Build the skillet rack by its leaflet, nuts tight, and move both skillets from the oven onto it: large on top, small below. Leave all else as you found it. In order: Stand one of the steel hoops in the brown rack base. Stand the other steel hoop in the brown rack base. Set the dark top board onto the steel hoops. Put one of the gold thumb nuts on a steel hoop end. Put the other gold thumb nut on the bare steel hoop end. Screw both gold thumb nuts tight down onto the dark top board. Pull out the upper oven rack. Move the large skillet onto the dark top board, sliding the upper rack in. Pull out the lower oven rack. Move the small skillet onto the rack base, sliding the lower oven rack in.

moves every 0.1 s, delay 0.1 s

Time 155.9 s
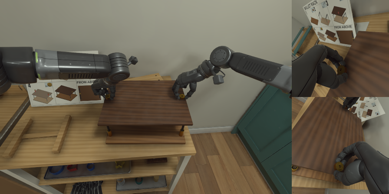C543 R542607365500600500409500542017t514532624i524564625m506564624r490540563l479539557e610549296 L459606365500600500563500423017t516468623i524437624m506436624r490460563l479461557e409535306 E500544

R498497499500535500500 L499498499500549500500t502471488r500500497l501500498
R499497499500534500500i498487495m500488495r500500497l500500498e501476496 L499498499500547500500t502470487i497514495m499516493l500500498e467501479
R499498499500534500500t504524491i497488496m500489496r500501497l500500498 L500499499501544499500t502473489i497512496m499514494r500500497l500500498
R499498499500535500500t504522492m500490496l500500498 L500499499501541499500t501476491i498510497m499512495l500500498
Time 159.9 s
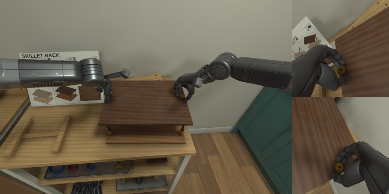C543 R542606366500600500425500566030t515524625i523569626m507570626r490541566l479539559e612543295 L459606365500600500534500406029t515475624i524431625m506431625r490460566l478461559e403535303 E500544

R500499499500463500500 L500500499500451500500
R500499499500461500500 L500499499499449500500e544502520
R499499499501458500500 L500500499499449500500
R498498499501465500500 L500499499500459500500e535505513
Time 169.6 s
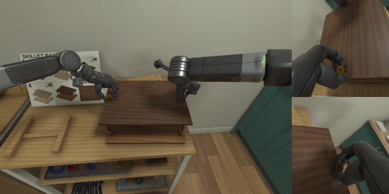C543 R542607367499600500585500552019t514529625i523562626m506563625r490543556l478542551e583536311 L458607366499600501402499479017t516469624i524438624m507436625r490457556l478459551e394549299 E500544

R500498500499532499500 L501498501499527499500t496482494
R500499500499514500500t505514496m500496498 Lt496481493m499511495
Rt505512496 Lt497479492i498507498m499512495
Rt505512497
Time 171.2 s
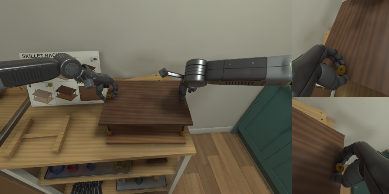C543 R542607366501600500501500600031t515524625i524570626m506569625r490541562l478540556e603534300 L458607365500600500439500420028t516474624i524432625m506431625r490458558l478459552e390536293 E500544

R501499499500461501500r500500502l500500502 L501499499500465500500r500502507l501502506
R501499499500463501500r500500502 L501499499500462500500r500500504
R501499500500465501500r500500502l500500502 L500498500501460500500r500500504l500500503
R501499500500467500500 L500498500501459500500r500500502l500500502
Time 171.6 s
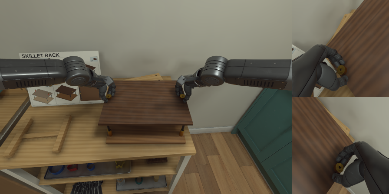C543 R542607366500600500456500590031t515524625i524570626m506569625r490541564l478540558e610536295 L458607365500600500481500402029t515475624i523431625m506431625r490459563l478460557e393534295 E500544

R501499500500468500500r500499501 L500499500500457500500r500500502
R501499499500467500500r500499501l501500501 L501499500500455500500l501501502e531497521
R500499499500467500500 L501499500500454500500r500500501
R500499499501465500500 L500499499500453500500r500501501e539499522
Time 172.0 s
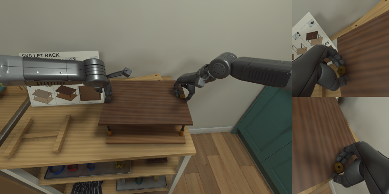C543 R542607366500600499418501557031t515524625i524570626m506569625r490540566l479540559e611542295 L458607366500600500549500413029t515475624i523431625m506431625r490459565l479461559e404533303 E500544

R500499498501463500500 L500499499500450500500
R500499498500461500500 L500499499500450500500r500501501e543505520
R499499499500458500500 L500500499499449500500e543506517
R498499499500465501500 L500499499499460500500
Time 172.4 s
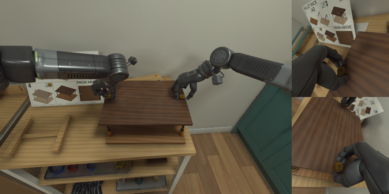C543 R542607366500600500401500512031t515524625i524570626m506569625r490540566l479540559e605550300 L458607366500600501590500457029t515475624i523431625m506431625r490460566l479461559e420535310 E500544

R498499499500481500500 L500499499500479500500
L499499498500494500500
hold
hold
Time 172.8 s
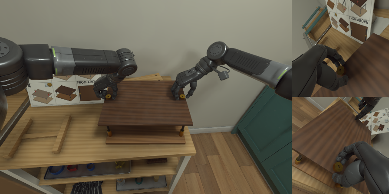C543 R542607366500600500400500496031t515524625i524570626m506569625r490540566l479540559e602552303 L459607365500600500597500475029t515475624i523431625m506431625r490460566l479461559e424536312 E500544

hold
hold
R500499499500502500500t500506500i500494500m500496501 L499500499500502500500t500496501i500504501m500505500
R500499499500503500500 L499499499500503500500
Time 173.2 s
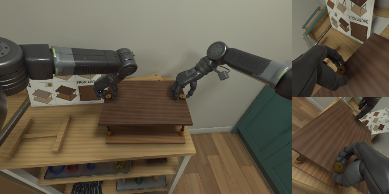C543 R542607366500600499400500497026t515526625i524567626m506567626r490540566l479540559e602552302 L459607365500600500596500473026t515474624i523433626m506433626r490460566l479461559e424536312 E500544

R500499498501504500500t500506500i500493500m500495500 L498498498500503500500t500496500i500505500m500505500
R500499499501506500500t500503499i500497499m500498499 L499498498500506500500t500499499i500502499m500501499
R500499499500515500500t501514496i499493497m500494497r500500498l500500498e510493493 L499499499500520500500t500492497i500504498m500504498r500500499l500500499e488493495
R499499499500525500500t503523492i498488496m500491496r500500497 L499499499500535500500t501486496i499507498m500506497r500500497l501500497
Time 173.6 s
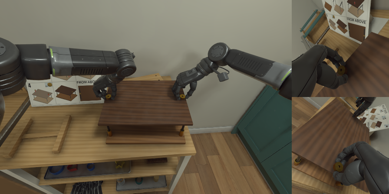C543 R542607366500600500401500513019t514530624i524564625m506563624r490540565l479540559e604550301 L458607365500600500589500455020t516471624i524437625m506435625r490460565l478461559e421534311 E500544

R499498498500532500500t503524491i498487496m500490496l501500497 L499499498500545500500t502479493i499510497m499510496
R499498498500536500500t504525491i498486496m499490496r500500497 L499499498500549499500t502473490i498513496m499514495r500500497e462492482
R499498499500536500500t504524491r500500497l501500498 L499499498500550499500t502471488i498515495m499515493r500500497l501499497
R498498499500535500500t504522492l500500498 L498498499500549500500t501470487i498515494m500516493
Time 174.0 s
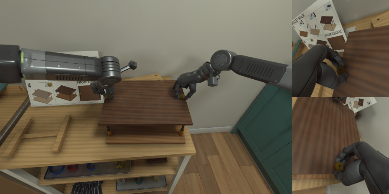C543 R542607366500600500415500552017t514531624i524564625m506563624r490540562l479540556e611544295 L459607365500600500549500413016t517468623i524438625m505436625r490460562l479461556e407531304 E500544

R498498500500534500500t504521492i498488496m500492496r500500497l500500498e499472496 L498499499500547500500t501470487i497516494m500517492r500500497e465503479
R498498500500535500500t504519493i498489496m500493497l500500498 L498498499500545499500t500473488i497514495m500515493r500499497l500500498
R499498499500535500500t504518494i498490497m501494498r500500497l500501498e494485502 L499498499500541499500t499475490i498511496m500514494l500500498
R499498499500536500500t504517495i498491497l500501498 L499499500500538499500t499478492i498511497m500512496r500499497l500500498
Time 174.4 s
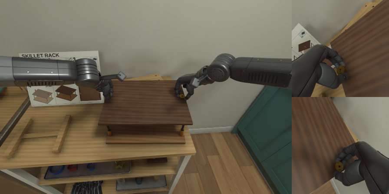C543 R542607366500600499449501586017t514531624i525563625m506562624r491540559l479540554e610535295 L459607365499600499488499401016t517468623i524439625m505436625r490459559l479460553e395533296 E500544

R499498500500538500500r500501498l500501498 L499499500501536499500t498480493i499510497m500511496l500499498
R499498500500540500500t504516495 L499498500501534499500t498482494i498508498m500510497r500499498
R499498500500543500500m499495498l500501499 L499499500500533500500t497484495i499506498m500508497
R499498500500544500500t505516495i498492498r499501499l500501499 L499499501500532500500t498486496i499505498m501507497r500499499l500499499
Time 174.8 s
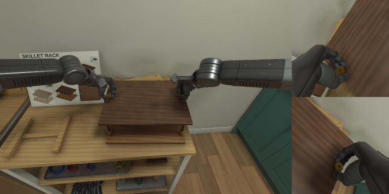C543 R542607366499600500509500600018t514530624i525563625m506562624r491541557l478541552e605534299 L458607365499600500438499422017t516470624i524439625m506436625r490458556l478459551e390536293 E500544

R499498501500546499500 L499499501500532499500t498487496i499504498r499498499
R499498501500547499500r499501499e462498522 L499499501500533499500t498487496i499504499
R499498501500549499500r500502499 L499499501500535500500t498486496
R500498501500551500500 L499499501500538500500t498483495i499506499m499508497e513519513
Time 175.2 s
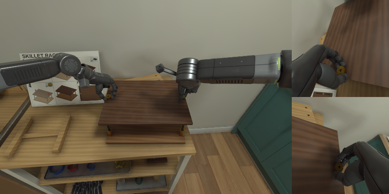C543 R542607366500600500562500579018t514530624i524563625m505562624r490542556l478542551e591534307 L458607366499600500412500453018t516470624i524438625m507436625r490457556l478458551e391545295 E500544

R500498501499551500500e456503518 L500499501499540500500i499507498
R500498501499549500500 L500499501499540500500
R500498501499532499500 L501499501500527499500t497485495
L501498501500512499500
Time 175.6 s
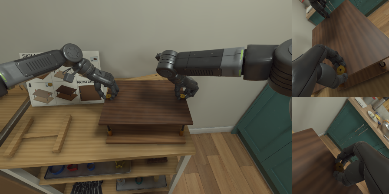C543 R542607366500600500596500529018t514530624i524562625m505563625r490543556l478542551e577536313 L458607365500600500400500501017t516469624i524438625m506436625r490457556l478458551e398550302 E500544

R500498500500503500500 Lt497486496i498506498
Lt497487496m500508497
Rt506517494m501494497
Li499506498
R500498500499499501500t503509498i499496499m500497499 Lt498493498i499503499m500504498
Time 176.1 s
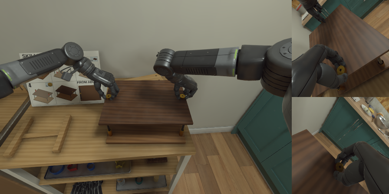C543 R542607367501600501596499527018t514530624i524563625m506563624r490543556l478542551e576536313 L458607365500600500400500503017t516469624i524438625m506436625r490457556l478458551e399551302 E500544

R501499500499498501500t499500500i500499500m499500500 L501499501500497501500t501500500i500501500m500501500
R501499500499488501500t500499500i500501500m499501500e507493497 L501499501500489501500t500501500i500499500m500499500
R500499500500471500500t500498500i500502500m500502500 L500499500500477500500t500501500i500498500m500498500
R500499498500457500500t501498500i500503500m500502500e516493495 L500499500500467500500t499502500i500498500m500497500e480488484
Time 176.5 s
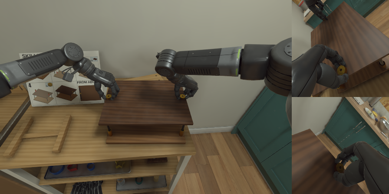C543 R542607367500600500590500544022t513527624i524563626m505565625r490543556l478542551e580534311 L458607366500600501401500488021t517471624i524435626m506435625r490457556l478458551e396549299 E500544

R501499497499451500500t501498500i500503500m500502500 L501499498500464500500t499502500i499498500m500497500
R502498496499449501500t500497500i500503500m500503500 L501498497500463500500t499504500i499495500m500497500r500502504l500501503
R503498497500450501500i500503500 L501498498500464500500t499503500e493477491
R502499499500452501500t500499500i500503500r500498504l500499503 L502499499500466499500r500502507l501502506
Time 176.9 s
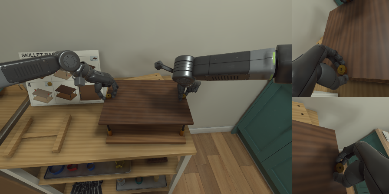C543 R542606366500600500540500591028t514525624i524567626m505568625r490543556l478542551e596532304 L458606365499600500419500441029t516475624i524431626m506431625r490458558l478459553e390541294 E500544

R501500499500455500500t501499500m501501500r500499504e531502481 L502499499500467499500t499501500i500499500r500500504l501501503
R501501499500459501500t501500500r500498507l501498506 L501500499500467500500r500500504e504484500
R501499499500462501500l500499503 L500499499500466500500i500501500l500500502
R501499499500463501500r500500504l500500503 L500499499500463500500r500500502
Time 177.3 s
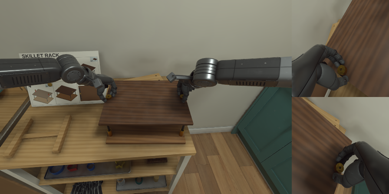C543 R542607366500600499481501598030t515524624i524569626m506569625r490541562l479540556e607533297 L458607365500600500454500411030t515475624i524430626m506431625r490459563l478460556e391535293 E500544

R501499499500465501500r500500502l500500502 L500499500500461500500r500500502
R501499500501467501500r500500502 L501499500500459500500l501500502
R501499500501468500500 L501499500500457500500e526494518
R501499499501467500500r500500502l500500501 L501499500500455500500r500501501
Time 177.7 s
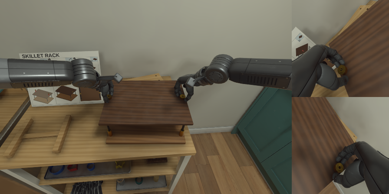C543 R542607366500600500439500579030t515524624i524569626m506569625r490541565l478540558e611537294 L459607365500600500509500400029t515475624i523431626m506431625r490459565l479461559e398533299 E500544

R501499499500466500500r500499501 L500498500500454500500i500499500
R500499499500465500500 L500499499500452500500
R499499499500464500500l501499501 L500499499500451500500e541502521
R499499498500461500500 L500500499500449500500
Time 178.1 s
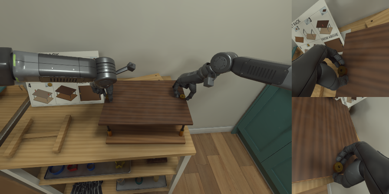C543 R542607366500600499409500541030t515524624i524569626m506569625r490540566l478540559e610546297 L458607366500600500569500427030t515475624i523430626m506431625r490460566l479461559e412533307 E500544

R499499499501459500500e476514519 L500499499500449500500e543504517
R499499499501464500500 L500499498499458500500
R499498499501480500500 L500499499499477500500
R499499498500494500500
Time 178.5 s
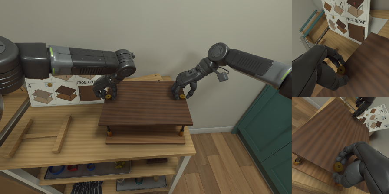C543 R542607366499600500400499496030t515524624i524569626m506569625r490540566l479539560e602551302 L458607365500600500597500475030t515475624i523430626m506431625r490460566l479461559e424535311 E500544

L499498498
hold
hold
hold
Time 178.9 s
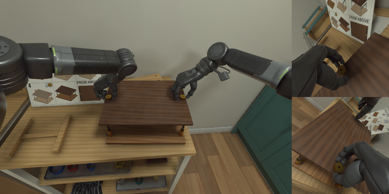C543 R542607366499600500400499496030t515524624i524569626m506569625r490540566l479539560e602551303 L459607365500600500597500475030t515475624i523430626m506431625r490460566l479461559e424535312 E500544

R500499500500501500500t500504501i500494500m500496501 L499500500500502500500t500495500i500505500m500505500
R501499499500503500500 L499500499501503500500
R501499499500504499500t500505500i500494500m500496500 L499499499501504500500t500495500i500506500m500505500
R500499498500506499500t500502499i500499499m500499499 L500498498500506500500t500499500i500501500m501500500
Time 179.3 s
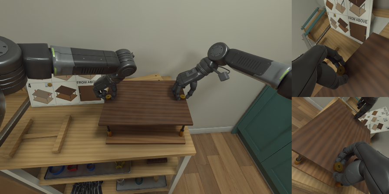C543 R542607366500600500400500500023t515528625i524565626m506565626r490540566l479539560e603551302 L458607365500600500596500471022t515472625i523435626m506435626r490460566l479461559e424535311 E500544

R499499498500514500500t501511497i499494498m500496498r500501499l500500499 L499499499500519500500t501488496i499506498m500506497r500500499l500500499e489493495
R499499499500525500500t502518494i498491497m500493497r500500497l500500497 L499499499500534500500t502479492i499510496m500510495r500500497l500500497
R499498498501533500500t503523492i498489496m500491496l501500497e518486485 L499498498500545500500t502478492m499511495e482495494
R499498498501536500500t504522492i498488496m499491496r500500497 L499498498500549500500i499509497m500511496r500500497
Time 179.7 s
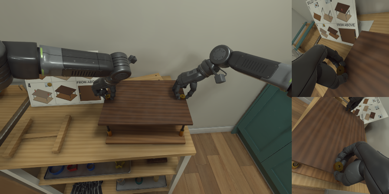C543 R542607366500600500404500530018t513531624i524564625m506563624r490540564l479539557e608548298 L458607365499600500577500436017t517468623i524438624m506435625r490460564l479461557e416531308 E500544

R499498499500536500500t504522492i498487496m499490496r500500497l501501497 L498498498500551499500t500479493i498509497m500512495r500500497l501499498
R498498499500535500500t505521493r500500497e504475493 L498498498500550499500t500478492i498510497m500513495l501499498e459500478
R498498500500534500500m500491497r500500497 L498498499500547499500t499476491i498511497r500500497l501499498
R499498499500534500500t504517495i498490497m500494498r500500497l500500498e496478499 L499498499501544499500t500474489i498512496m499515494r500499497l500500498e470502480
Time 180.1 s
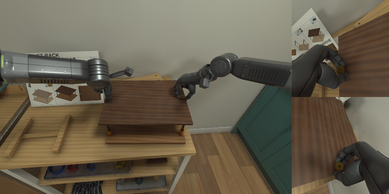C543 R542607366500600500434500575017t514531624i524564625m506562624r491540560l479540554e611538294 L459607365500600499510499400016t517468624i523438625m506436625r490460560l479460554e400531300 E500544

R499498499500535500500t504517495m500495498l500500498e494487502 L499498499501541499500l500500498
R499498499500536500500t504518494m500494497r500501497l500500498 L499498499500538500500t499476490i498510496m500513494r500499497l500500498
R499498500500539500500t504519494m500493497l500501498 L499498500500536500500t498478492i499509497m500512495l500499498
R499498500500541500500t504518494 L499498500500535500500t498479492r500499498
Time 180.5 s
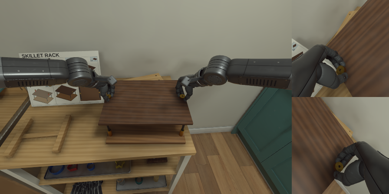C543 R542607366500600499479501598018t514530624i524563625m506562624r491541557l479540552e608534296 L458607365499600500458500409016t517469624i524439624m506436625r490459557l478459552e392532294 E500544

R499498500500543500500t505520493i498489497r499501499 L499498500500533499500t498480493i499508498m500511496
R499498501500544500500i498490497l500501499e472496519 L499498501500532499500t497482494i499507498m500510496r500499499
R499498501500546499500r499502499 L499498501500532499500t497483494i499506498r500499499
R500498501500548499500 L499498501500534500500t497484494i499505498m500509496
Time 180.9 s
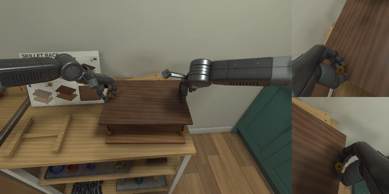C543 R542607366499600500540500592018t514530624i524563625m506562624r490542556l478542551e598533303 L458607365500600500422500437017t517469624i524439625m505436625r490458556l478459551e390539294 E500544

R500498501500549499500e460500521 L500498501500535500500t497484495m500508497
R500498501500550500500 L500498501500538500500
R500498501500551500500t505519494i498491497e458506518 L500498501500540500500t497481493i498507498m500510496
R500498501499550500500e459506515 L500498501499540500500t497480493
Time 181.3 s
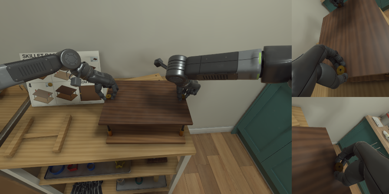C543 R542607366499600501589500545018t513530624i524562625m506562624r490543556l478542551e583534311 L458607366499600501401500486017t517469624i524438625m505436625r490458556l478459551e394548299 E500544

R500498501499532499500 L501498501499527499500
R500498500499514499500 Lt496481493i499508497
L501498500500502500500
hold
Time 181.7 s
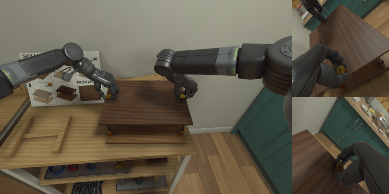C543 R542607366501600500596499526018t513530624i524562625m506563624r490543556l478542551e576535313 L458607365500600500400500503017t517469624i524438624m506436625r490458556l478459551e399551302 E500544

Rt507519494
R501498500500499501500t504510498i499496499m500496499 Lt498490497i499504499m500506498
R501498500500498501500t499500500i500499500m500499500 L501498501500498500500t501500500i499500500m500501500
R501499500499488500500t500499500i500501500m500501500 L501498501500490500500t500501500i500499500m500499500
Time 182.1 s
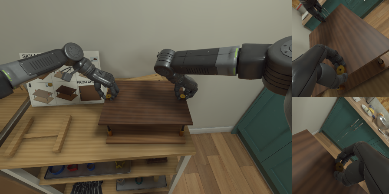C543 R542607366500600501596500528019t513529624i524563625m506563625r490543556l478542551e577535313 L458607366500600501400500502018t517469624i524437625m506436625r490458556l478459551e399551302 E500544

R500499500499471500500t500499500i500502500m500502500 L501498500499477501500t499501500i500499500m500498500e486490490
R500499499499457500500t501499500i500503500m500503500e531489487 L500499499499467501500t499501500i500498500m500498500
R501499498500451500500t500498500i500503500m500503500 L501499498500464500500t499502500i500498500m500497500
R502499497500450500500t500497500i500503500m500503500 L502498498500463500500t499503500m500497500
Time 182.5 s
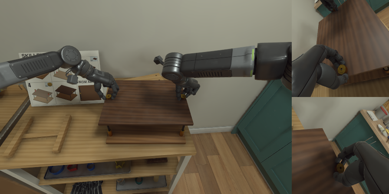C543 R542607366500600500570500572025t513527624i524566625m506566625r490543556l478542551e588531308 L458607365499600500407499464023t517472624i524434625m506433625r490458556l478459551e392545296 E500544

R502500497500450501500m500501500e541499479 L502499498500464500500t500502500e493476491
R502499498500453501500t501498500i500502500m500501500r500498502l500499501 L502499498500466499500i499499499
R501499499500455500500i500502500r500498506l500498505 L501499499500467499500t499501500i500499500r500502502l500501502
R501500499500459500500t502500500m500501500r500500505l500498504e525504483 L501499499500468500500t499502500r500502506l500501504e504484500
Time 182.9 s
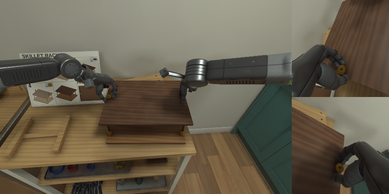C543 R542607366501600500502500600029t514524624i524568625m506568625r490541559l478540553e602532300 L458607365500600500439500421027t517474624i524432625m506431625r490459557l478459552e390536293 E500544

R501499499500462501500r500499504l501499506 L501499499500467500500i500499501l500501503
R501499499500464501500r500500502 L500499499500464500500t499502500m501499500l501501505
R501499499500466501500r500500502l501500504 L500499499500462500500i499499500r500500502
R501499499500467500500m501501500r500500502l500500502 L501499500500459500500r500500502l501501504
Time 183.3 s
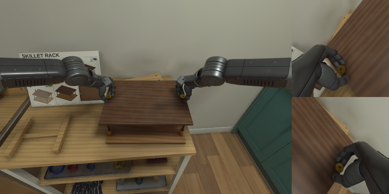C543 R542607366500600500459500591030t515524624i524569625m506569625r490541562l479540558e609534295 L458607365500600500478500403029t516476624i524432625m506431625r490460562l479460557e394532295 E500544

R501499500500468500500r500500502 L501499500501457500500i500499500r500500502l500500502e525497518
R500499500500467500500r500500502l500500501 L501499500501455500500r500500502l500500501
R501499499501467500500r500500502 L500499500500454500500r500500502e535496521
R501499498501465500500 L500499500499452500500
